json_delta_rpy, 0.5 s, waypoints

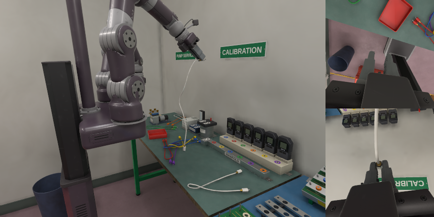R 471 -54 537, 69 -9 -72, 0 99 -13, 12. L 294 396 306, 1 0 -100, 10 -99 0, 23. Base. Camera -95 -831 533, 40 88 -25, 90 -42 -5

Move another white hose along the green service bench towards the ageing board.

{"right": {"position": {"x": 36.1, "y": -96.3, "z": -51.1}, "rotation": {"roll": -8.7, "pitch": 1.6, "yaw": -0.9}, "grip": 0.00}, "left": {"position": {"x": -0.2, "y": -0.4, "z": 0.2}, "rotation": {"roll": 0.0, "pitch": 0.1, "yaw": 0.0}}}
